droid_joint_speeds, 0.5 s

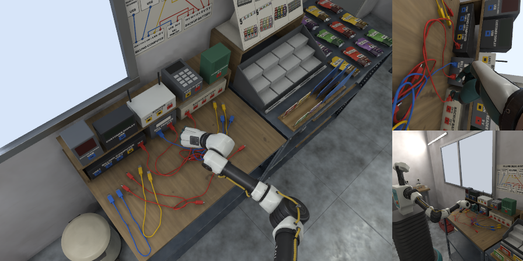R joints 7 59 91 51 -40 -49, 528 -587 921, 43 -56 -71, 79 61 0, 16, tips 15 25 124, 15 69 126, 7 43 74, -10 40 66, -21 39 60. Torso joints 332. Base. Camera 212 -91 1967, 25 -44 -86, -82 -57 5

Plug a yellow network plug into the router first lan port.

[0.01, -0.24, 0.38, -0.69, -0.52, 0.82, 0.95, 0.000, 0.016, 0.000, 0.000, -0.017, 0.000, 0.000, 0.000, 0.000, 0.000, 0.000, 0.000, 0.000, 0.000, 0.000, 0.000, 0.000, 0.000, 0.000]
